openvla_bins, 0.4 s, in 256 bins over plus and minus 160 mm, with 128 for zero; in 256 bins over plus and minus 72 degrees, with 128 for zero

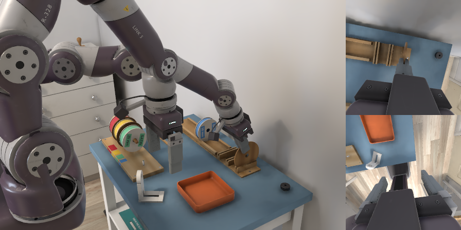R -19 95 809, 5 90 44, 49 36 -80, 94. L 225 103 1115, 37 73 57, 49 37 -79, 2. Base. Camera 681, -5 -90 -44

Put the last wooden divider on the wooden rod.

128 128 128 128 128 128 255 126 123 124 128 128 128 0 128 128 128
